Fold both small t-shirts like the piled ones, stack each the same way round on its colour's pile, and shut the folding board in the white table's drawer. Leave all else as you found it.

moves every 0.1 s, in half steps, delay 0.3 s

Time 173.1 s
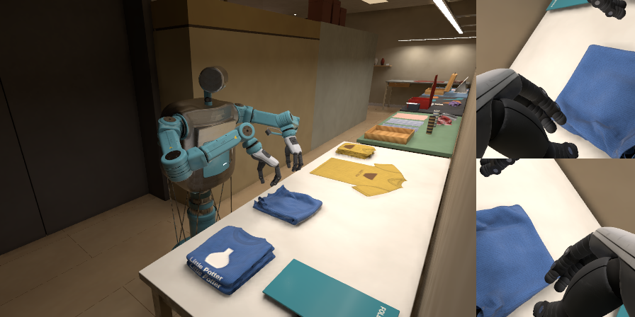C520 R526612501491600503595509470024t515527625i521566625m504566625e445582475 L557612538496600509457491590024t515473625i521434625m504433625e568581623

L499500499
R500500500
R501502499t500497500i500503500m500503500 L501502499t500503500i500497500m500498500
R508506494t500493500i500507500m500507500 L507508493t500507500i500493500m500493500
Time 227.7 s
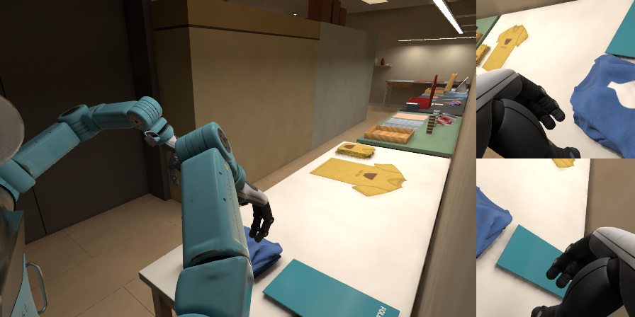C520 R497581365493600495581509558036t515521625i521572625m504573625e484560286 L456581434492600496410491457035t515478624i521428626m504428625e374543461

R499500501 B499547466
B500552462
L501500501 B500557459
B500561456
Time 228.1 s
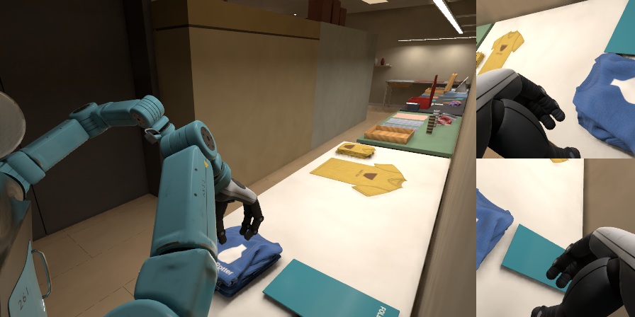C520 R491581368492600496586509551036t515521625i521572625m504573625e470560291 L456581440492600497407491465035t515478624i521428626m504428625e377543475

B501564454
B501566452
B501568450
B501569449
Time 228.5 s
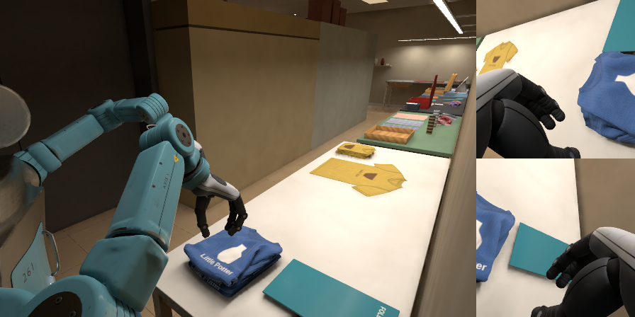C520 R482581373492600497592509539036t515521625i521572625m504573625e451560300 L457581449491600498403491478035t515478624i521428626m504428625e384543495

B500570449
B500570450
B501569450
B501568451
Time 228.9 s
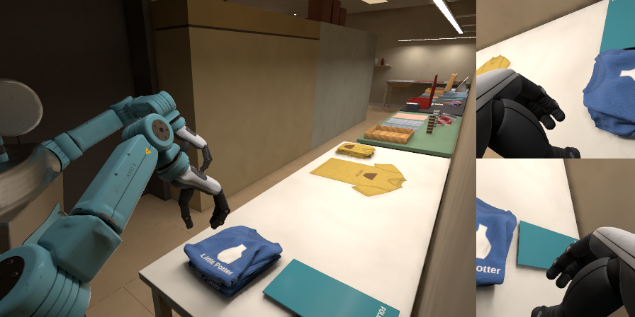C520 R473581381492600498597509524036t515521625i521572625m504573625e430560313 L460581460491600500401491493035t515478624i521428626m504428625e395543516

B500566452
B500563455
B500559457
B500555460
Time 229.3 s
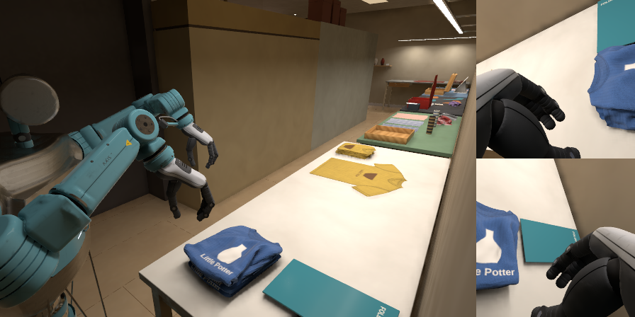C520 R465581390491600500599509509036t515521625i521572625m504573625e413560330 L465581470491600501401491508035t515478624i521428626m504428625e409543536

B500551463
B500546467
L500500500 B500540471
B499534475
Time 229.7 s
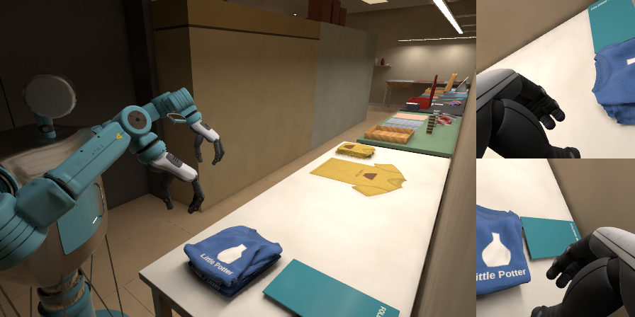C520 R459581399491600501600509496036t515521625i521572625m504573625e400560345 L470581478491600502403491521035t515478624i521428626m504428625e422543550

B499528479
B500522484
B500515489
B500508495
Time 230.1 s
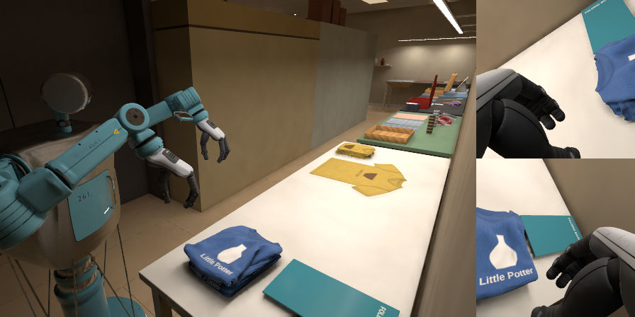C520 R456581405491600501599509486036t515521625i521572625m504573625e393560356 L474581483492600503405491530035t515478624i521428626m504428625e431543558

hold
B501503499
B502506498
B504511498
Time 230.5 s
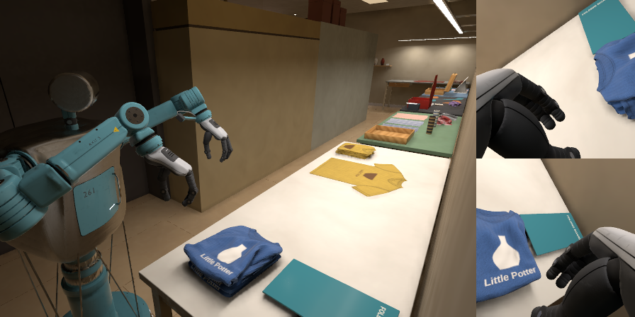C520 R456581407491600502598509484036t515521625i521572625m504573625e392560359 L475581485492600503406491532035t515478624i521428626m504428625e434543560

B506515497
B507519496
B508522495
B510526494
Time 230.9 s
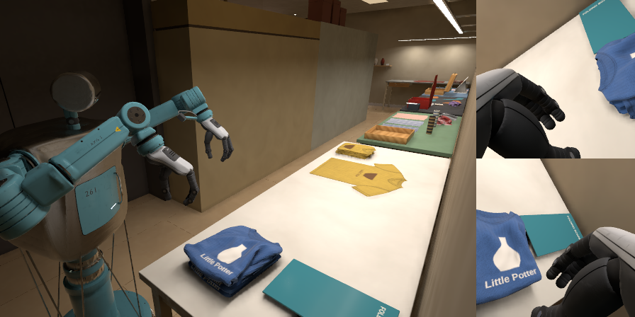C520 R457581409491600502598509484036t515521625i521572625m504573625e393560362 L477581487492600503406491533035t515478624i521428626m504428625e437543563

B511529493
B512533493
B514536492
B515539491
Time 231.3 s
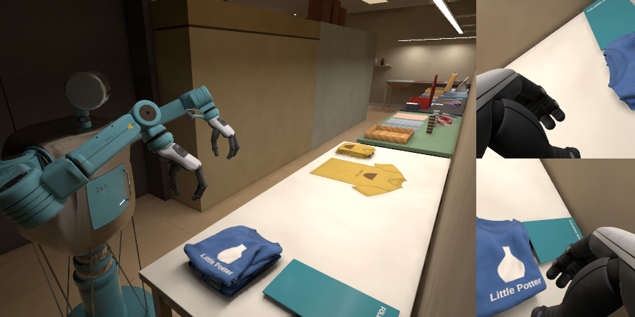C520 R462581416492600502598509482036t515521625i521572625m504573625e398560371 L483581493492600503407491534035t515478624i521428626m504428625e446543571

B516542491
B518545490
B519547489
B520550489
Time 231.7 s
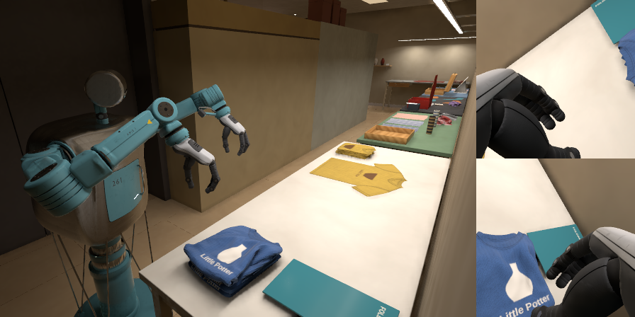C520 R471581427491600502598509480036t515521625i521572625m504573625e406560384 L494581504492600503407491537035t515478624i521428626m504428625e459543584

B520553488
B521555487
B522557487
B524559487
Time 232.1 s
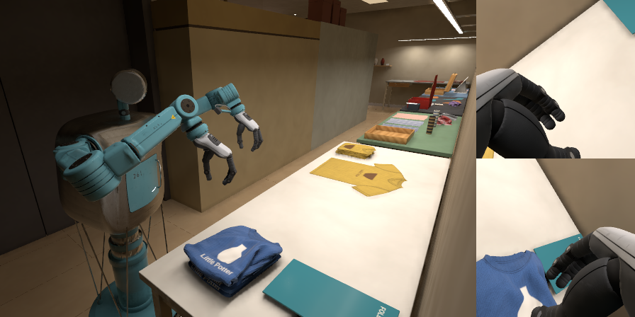C520 R483581441492600502597509476036t515521625i521572625m504573625e417560401 L509581517492600504409491540035t515478624i521428626m504428625e477543599

B524561486
B525563486
B525564486
B526565485
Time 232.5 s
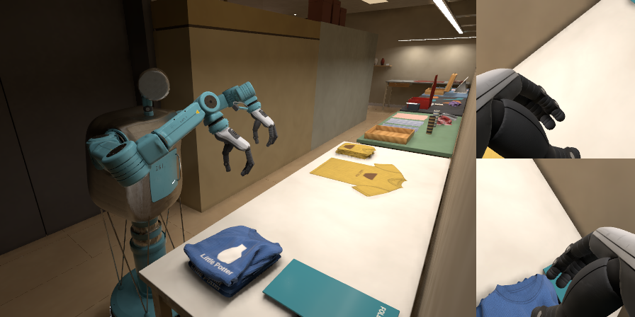C520 R498581458492600503596509472036t515521625i521572625m504573625e430560421 L527581533492600504410491544035t515478624i521428626m504428625e498543615

B526566485
B526567485
B527568485
B527569485
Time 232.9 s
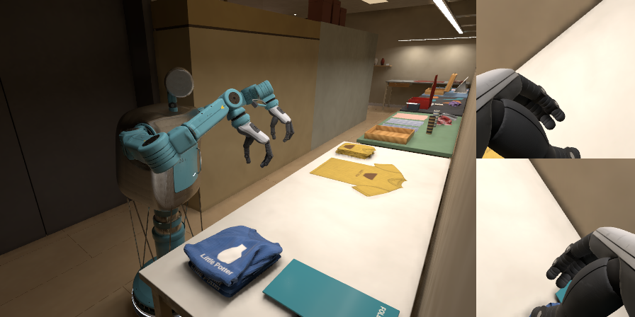C520 R518581478492600503594509468036t515521625i521572625m504573625e446560442 L550581551492600504413491548035t515478624i521428626m504428625e523543633

B527569485
B527568484
B527568484
B527568485
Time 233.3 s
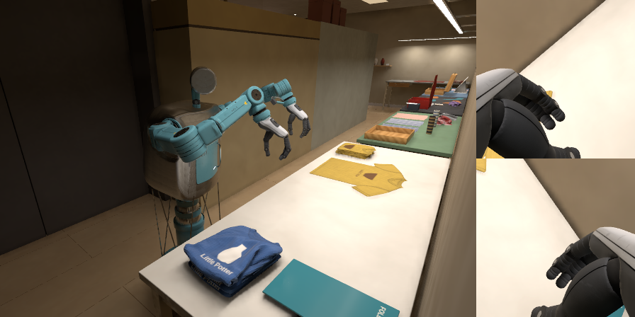C520 R535581494492600503593509464036t515521625i521572625m504573625e464560463 L570581565493600505415491552035t515478624i521428626m504428625e550543651

B527567485
B526567485
B526566485
B525564485
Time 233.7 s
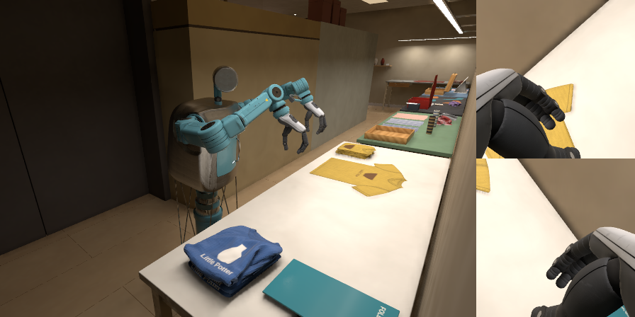C520 R554581510492600504591509459036t515521625i521572625m504573625e482560483 L593581581493600505418491556035t515478624i521428626m504428625e577543666

B525562486
B524561487
B523560487
B522558487
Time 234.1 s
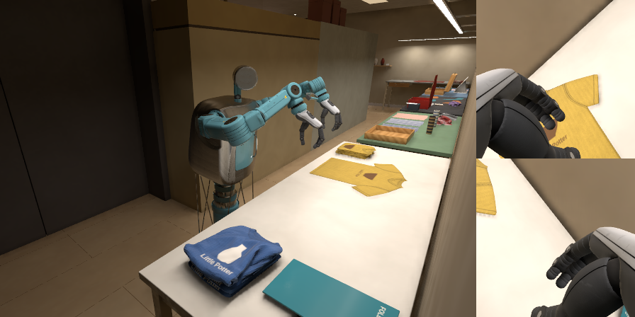C520 R577581527492600504589509455036t515521625i521572625m504573625e501560502 L619581595493600505421491560035t515478624i521428626m504428625e604543680

B522555487
B521553488
B520551489
B519548489
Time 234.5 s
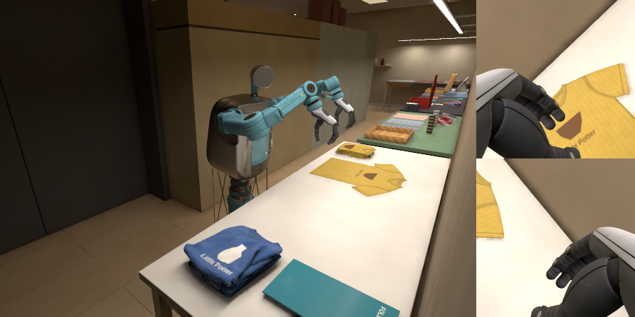C520 R593581539492600504587509451036t515521625i521572625m504573625e518560517 L638581605493600506423491563035t515478624i521428626m504428625e628543692

B517545490
B516542491
B515539491
B514536492
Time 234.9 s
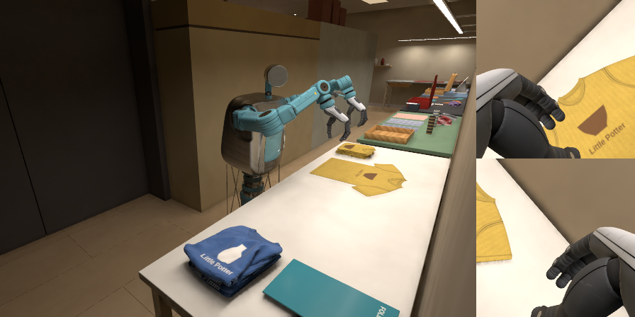C520 R609581549493600505585509448036t515521625i521572625m504573625e533560530 L656581614493600506425491566035t515478624i521428626m504428625e649543700

B513533493
B512529493
B510525494
B508522495
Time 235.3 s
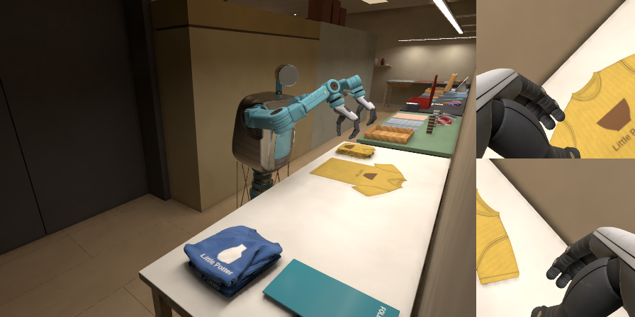C520 R621581557493600505584509446036t515521625i521572625m504573625e545560539 L670581620494600506427491568035t515478624i521428626m504428625e665543707

B507519496
B506515496
B504511497
B503507498
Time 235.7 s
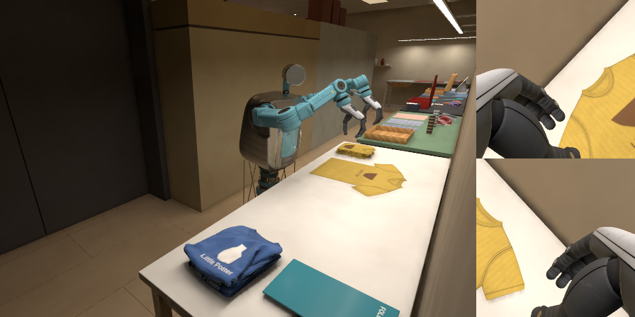C520 R629581561493600505583509445036t515521625i521572625m504573625e552560545 L679581624494600506428491569035t515478624i521428626m504428625e675543710

B501504500
hold
hold
hold
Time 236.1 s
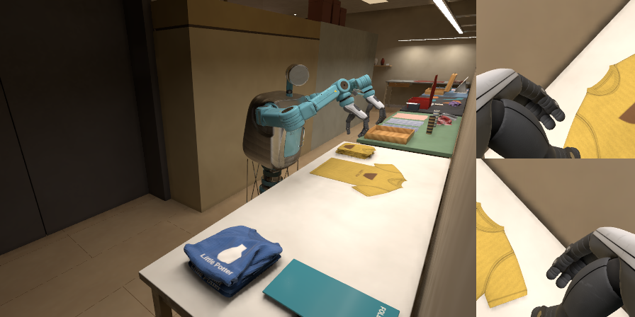C520 R633581563493600505582509444036t515521625i521572625m504573625e554560547 L683581625494600506429491569035t515478624i521428626m504428625e679543711

hold
hold
hold
hold
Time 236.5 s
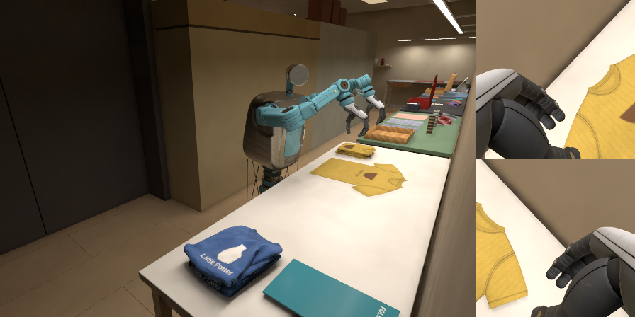C520 R633581563493600505582509444036t515521625i521572625m504573625e554560547 L683581625494600506428491569035t515478624i521428626m504428625e678543711

R508510497 L508510497
R518524493499502499500 L520524494499498499500
R531538488499504499500 L534538488499496499500
R539548482497506497500 L542548485499494499500
R549560478497508497500 L551562482497494497500
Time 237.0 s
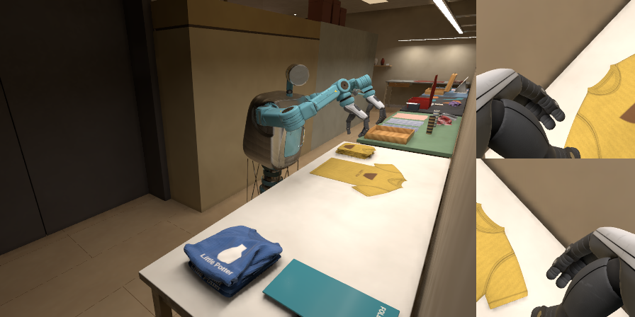C520 R634582563493600505582509444036t515521625i521572625m504573625e555561547 L684582625494600506428491569035t515478624i521428626m504428625e679544711

R556570476499508496500 L559570479496492496500
R559574476497510494500 L563574478496492496500
R559576476496510496500 L563574478497492494500e507534476
R559574476496508496500 L563574478497492494500e504528473
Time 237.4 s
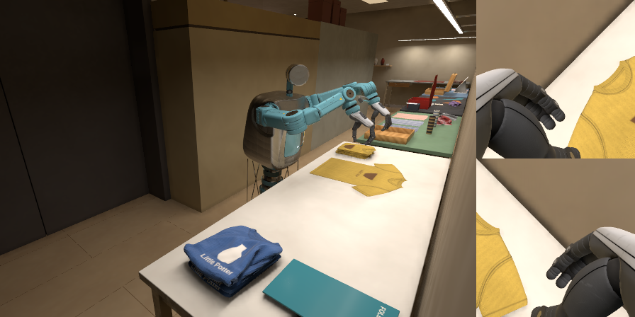C520 R643593559495600504580507440036t515521625i521572625m504573625e561567548 L694594621495600504425494566035t515478624i521428626m504428625e681551709

R559574476496508496500 L562574479496492496500
R556576476497508494500 L559576479496492496500
R552578478497508494500e533532523 L555578481496492496500
R541582481497506497500e530530523 L544580484497494497500
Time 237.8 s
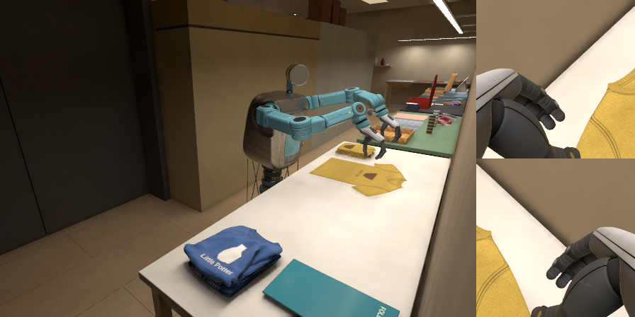C520 R656609553497600502576503435036t515521625i521572625m504573625e569574553 L708610616498600502421497561035t515478624i521428626m504428625e682558703

R529582487499504499500 L531582488499496499500
R520578491 L520578491
R513572493499502499500 L513572493500498500500
R508564494499502499500 L508564494
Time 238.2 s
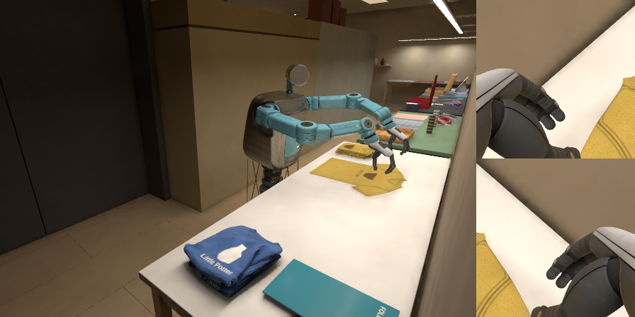C520 R666627549499600500572501431036t515521625i521572625m504573625e576581558 L718627612500600500418500558035t515478624i521428626m504428625e682568697

R506556497 L504554499e496524487
R503542500 L501542499e497516492
R500530500 L500530500e497512494
R500520500 L500520500
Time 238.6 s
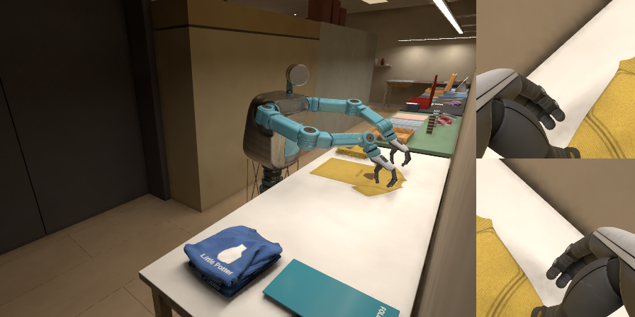C520 R669642547500600500571500430036t515521625i521572625m504573625e578588561 L721642611499600500418499557035t515478624i521428626m504428625e681575693

R499512501 L500512500
hold
R499506499 L500504500
hold
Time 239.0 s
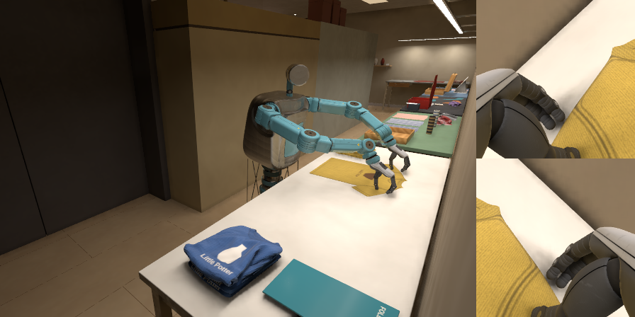C520 R669647547500600500571500430036t515521625i521572625m504573625e578590562 L721647611499600500418500557035t515478624i521428626m504428625e680577692

Rt501499500
hold
Rt500505500i500496500m500495500 Lt500495500i500505500m500504500
R499506501i500495500 L499504501i500506500m500505500
Ri500495500m500495500 Lt500495500i500506500
R497506500t501505500i500495500m500494500 L499504501t500495500i500506500m500505500
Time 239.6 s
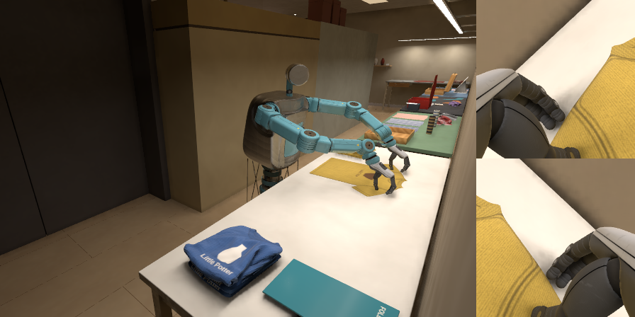C520 R669647547500600500571500430035t515522624i521572625m504572625e578590562 L721648611499600500418500557034t515478624i521429626m504428625e680577692

R497506500t501505500i500495500m500495500 L499504501t500495500i500506500m500505500
R497506500t501505500i500495500m500494500 L499506501t500495500i500506500m500505500
R499506501t500505500i500495500m500494500 L500506503t500494500i500507500m500505500
R499506501t500506500i500495500m500494500 L499506504t500494500i500507500m500505500
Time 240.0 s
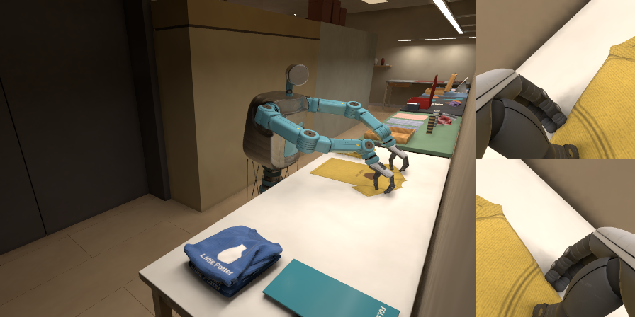C520 R668647548500600500571500430024t515526625i521565625m504564626e578591562 L720647611499600500418500557023t515474625i521437626m504435625e681577692

R497506500t500506500i500494500m500494500 Lt500494499i500507499m500505500
Rt501506500i500494500m500494500 L500506503t500493499i500507499m500505500
R499506499t501507500i500494500m500494500 L499506501i500506499m500505500
R497506500t501507500i500494500m500494500 L497504503t500495500i500505500m500505500
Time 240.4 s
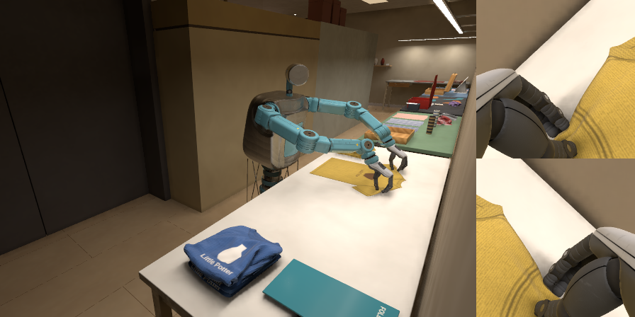C520 R668647549500600500572500430013t514531625i521559626m504557626e577591562 L720647612499600500418500557011t515469625i521445626m504441625e681577693

Rt500508499i500494499m500494499 Lt500495500i500505499m500505500
Rt500508499i500493499m500494499 Lt501495500m500505500
Rt500507498i500496499m501497499 Lt500494500m500506500
Rt502519493i499488495m501494496 L501506501t501495499m500502499
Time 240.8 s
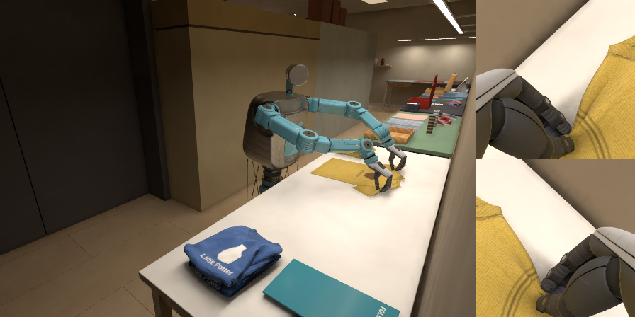C520 R667647549500600500571500430001t515536625i521553626m504551626e577591561 L719647612500600500418500557001t515464625i521450626m504447626e681577693

R499508499t503531486i497481491m501489494 Lt502482493i498512495m501506496
Rt504537483i497477489m501487493 Lt503470487i497520491m501510494
Rt504536483i496478489 Lt504464483i497523488m501512494
Rm502491495
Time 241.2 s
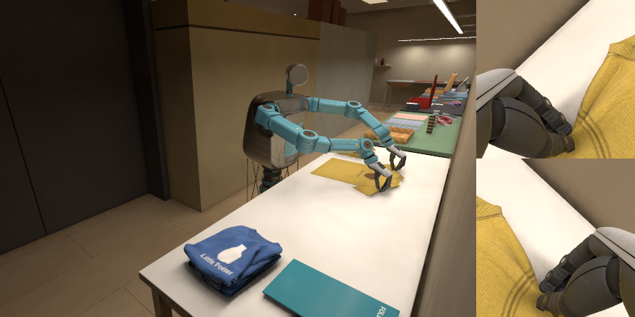C520 R667647549500600500571500430000t515537625i522550625m503548625e577591561 L719647612500600500418500557000t515463625i521450625m504450625e681577694

Ri497477488
Rm500489494
hold
hold
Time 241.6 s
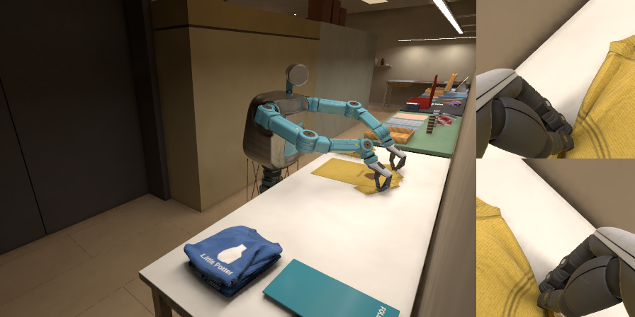C520 R667647549500600500571500430000t516538625i522550626m506547625e577591561 L719647612500600500418500557000t515462625i521450625m504453624e681577694

hold
R499500499500498500500 L500498500499502499500
R497492500500494500500 L500490500499506499500
R496478499499492499500 L499478501499508499500i496524488
R496466499499490499500 L496466501499512499500
R494458500497486497500e484476482 L494458503499514499500m501509495
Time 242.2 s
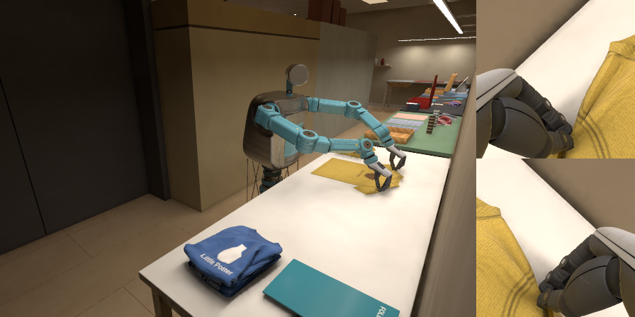C520 R667647549500600500572500431000t516538625i522551626m506547625e576591560 L719647612500600499418500558000t515462625i521450626m504453624e681577695

R494454503499482496500e481474479 L496454501497516497500t505468484
R493450502499482496500e481476479 L496452501497518497500t505468484i497517490
R494452503500482497500 L493452502497518497500m498511494
R496450501499482499500 L494450503497518497500
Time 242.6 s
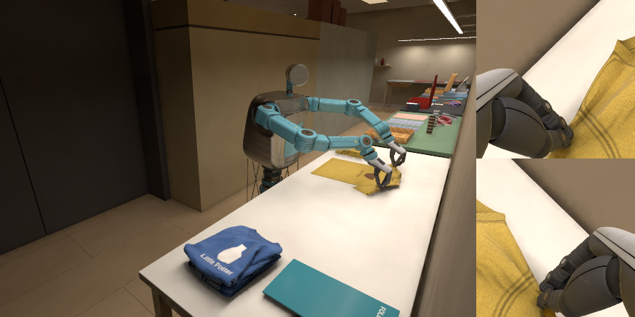C520 R666640549502600498578497438000t516538625i522551626m506547625e572586557 L719639612501600498424502565000t514459624i521456623m506452625e682572699

R496450501497482497500 L493450502497518497500
R494450503499482496500 L494452500497516497500e502474513
R493454502500484497500 L496452501499516499500
R494458500499486499500 L496458501499516499500
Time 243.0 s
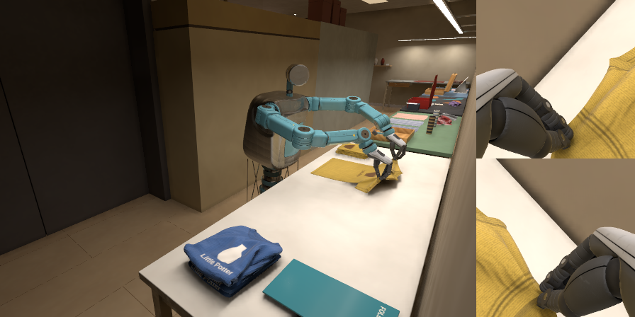C520 R665629549504600498586495449000t516538625i521551626m506547625e569582553 L717629613503600496433506574000t512458624i521456623m504451626e683568704

R497464500499488499500 L496464501499514499500
R497474500499490499500 L496474501499510499500
R497480500499492499500 L499482501499506499500
L500490500
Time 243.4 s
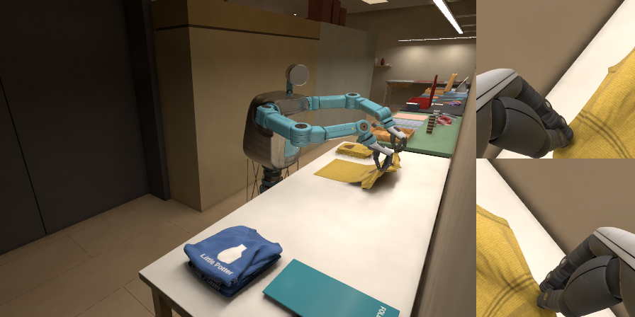C520 R664619550507600497591493459000t516538625i521551626m506547625e566578551 L716619613504600493443508582000t512457624i521456623m503451626e683564707

L500496500
hold
hold
R500500500
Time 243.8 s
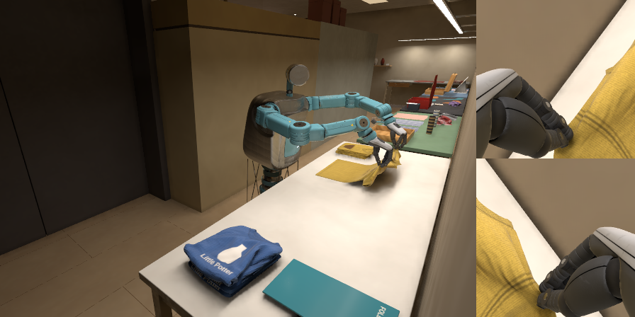C520 R664616550508600496593491463000t516538625i521551626m506547625e565577551 L716616613505600493446509584000t512457624i521456623m503451626e683563707

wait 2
R500498500 L500498500
R500490500e499500504 L500490500500502500500e499508501
R499474501e499498510 L499474501e496510501
R499460501e499490516 L499462501e492502500
R499452501499500499500e502482518 L499452501e490492499
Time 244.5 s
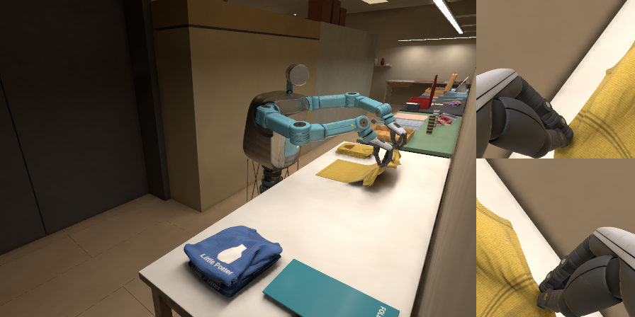C520 R664615550508600497593492463000t516538625i521551626m506547625e565577551 L716615613505600493447509584000t512457624i521456623m503451626e683564708

R500452500e502478518 L500450500e489486497
R500456500e502476518 L500456500e489482497
R500460500e502472518 L500460500499500499500e489480495
R500458500e502468518 L500458500e487476496
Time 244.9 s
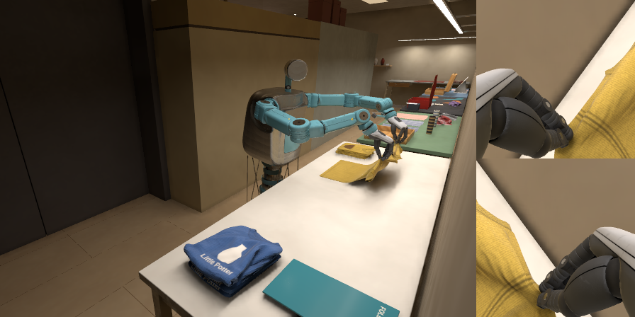C520 R664605550509600496593491463000t516538625i521551626m506547625e566574555 L716605613505600492447509584000t512457624i521456623m503451626e681563707

R500458500e502466518 L500458500e487474493
R500458500e502464518 L500460500e487472490
R501458499e502464518 L500458500e487470490
R500456500e503464517 L500456500e487470490
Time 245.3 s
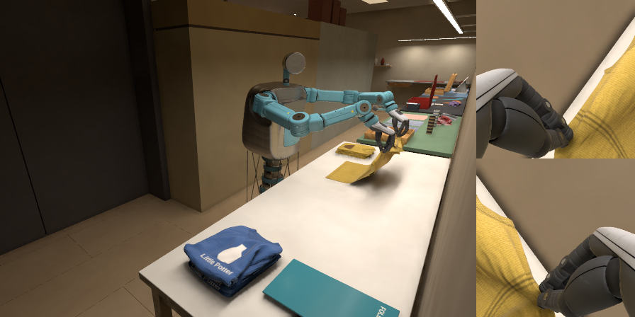C520 R664595550508600496593491463000t516538625i521551626m506547625e566567559 L716595613505600492447510584000t512456624i521456623m503451626e678557706

R500458500e503464517 L500458500e487472490
R501460499e503464517 L501460499e486472489
R500460500e505466518 L503458500e487474488
R500462500e505470518 L500462500e486478486
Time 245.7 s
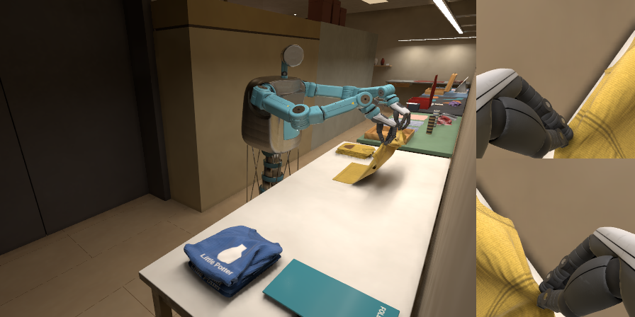C520 R664586550508600496593491463000t516538625i521551626m506547625e567559562 L716586613505600492447510584000t512456624i521456623m503451626e676551705

R500472500e505474521 L500474500503500500500m502513493e484482488
R501488499501500501500e506490517 L501488499e488496489
Re506502508 Le494506494
hold
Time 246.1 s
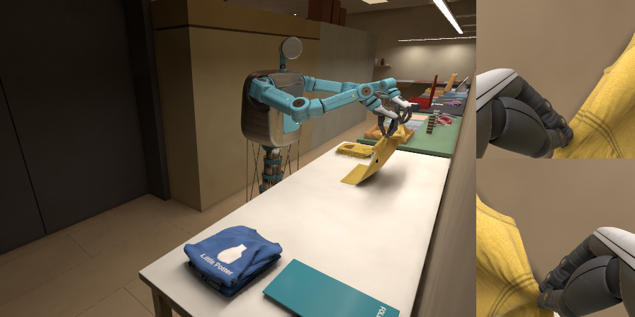C520 R664578550508600496593491463000t516538625i521551626m506547625e568552567 L716579613505600492447509584000t512456624i521456623m503451626e672546702

hold
L499496501
hold
hold
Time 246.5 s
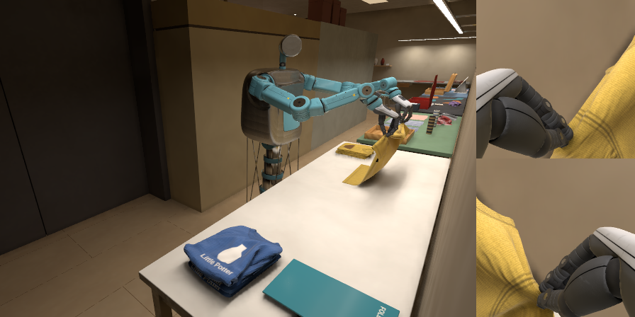C520 R664579550508600497593492463000t516538625i521551626m506547625e568553568 L716579613505600493447508584000t512456623i521456623m503451626e672547701

R500492494499498499500 L500494494497500500500
R497484489 L498484490
R495476482499498496500 L497474483497502497500
R495470476500496494500 L497468477496504496500
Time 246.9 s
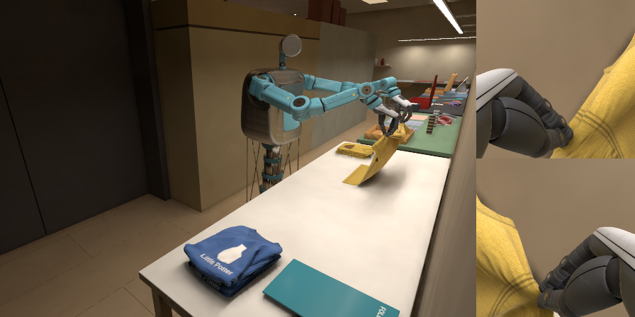C520 R664578549508600497593491464000t516538625i521551626m506547625e568552568 L716578613505600492447509584000t512456623i521456623m503451626e672547701

R495462470498496493500 L495462470494506497500
R495456468498496493500 L495456468494506497500
R494454466498494493500 L494454466493504496500
R494454466496494493500 L494454466493504496500
